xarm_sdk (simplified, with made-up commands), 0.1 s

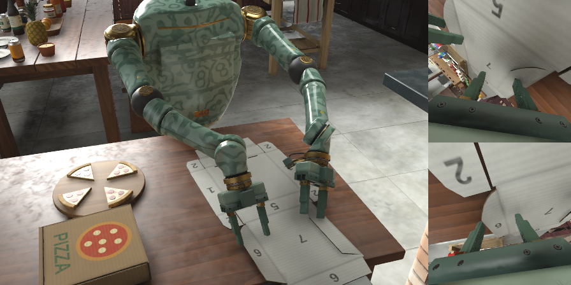R 765 -120 26, 57 0 -82, 4 100 3, 61. L 768 53 37, 59 -45 -67, 1 84 -55, 56. Base. Camera 1359 -466 718, -78 33 -53, 41 91 -3
right.set_servo_cartesian([765.1, -119.6, 26.5, 177.9, 34.7, 176.7])
right.set_gripper_position(473)
left.set_servo_cartesian([768.5, 52.6, 36.5, -140.9, 29.9, -158.5])
left.set_gripper_position(433)
base.move(0.0, 0.0, 0.0)

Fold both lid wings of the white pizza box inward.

right.set_servo_cartesian([765.2, -107.4, 34.3, 173.6, 34.7, 175.3])
right.set_gripper_position(443)
left.set_servo_cartesian([765.1, 47.8, 22.9, -140.3, 28.4, -158.7])
left.set_gripper_position(441)
base.move(-0.1, -0.2, 0.0)
